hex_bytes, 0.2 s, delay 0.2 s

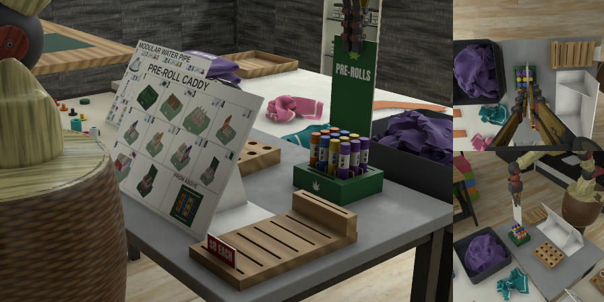R 264 252 1328, -1 100 -1, -79 -1 -61, 3. Base. Camera 598, 0 35 94, 100 0 0

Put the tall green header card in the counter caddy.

74E6BA8BF800800800FF0800800800
